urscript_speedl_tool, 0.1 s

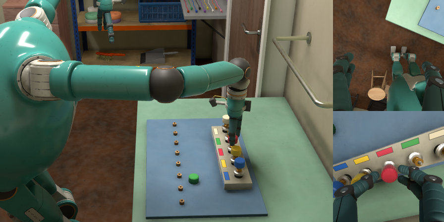R 212 783 1234, 0 100 0, 23 0 97, 36, tips 0 -27 146, 12 26 146, -12 26 147. L -224 567 1618, 0 100 0, 33 0 -94, 126, tips 0 75 145, 12 -74 147, -12 -74 147. Base. Camera 880, 0 49 87, 100 0 0

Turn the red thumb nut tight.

speedl(in_tool([-0.004, 0.001, 0.001, 0.00, -0.01, -2.06]), a=5) # right
rq_move(183) # right
set_thumb([0.000, 0.000, 0.000]) # right
set_index([0.000, 0.000, 0.000]) # right
set_middle([0.000, 0.000, 0.000]) # right
speedl(in_tool([0.000, 0.000, 0.000, 0.00, 0.00, 0.00]), a=5) # left
rq_move(0) # left
set_thumb([0.000, 0.000, 0.000]) # left
set_index([0.000, 0.000, 0.000]) # left
set_middle([0.000, 0.000, 0.000]) # left
set_base([0.000, 0.000, 0.00])
